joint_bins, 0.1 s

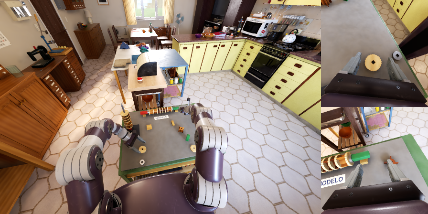R joints 20 51 45 41 -80 -11 -111, 679 -365 95, 71 -6 -70, -8 -100 0, 70. L joints 1 44 55 53 -137 -64 -153, 403 57 59, -36 -62 -70, -87 50 0, 74. Torso joints 718. Base. Camera 24 -16 837, 69 -14 -71, -19 -98 0

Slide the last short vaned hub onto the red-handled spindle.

130 142 112 128 127 132 134 191 128 128 128 128 128 128 128 201 128 128 128 128
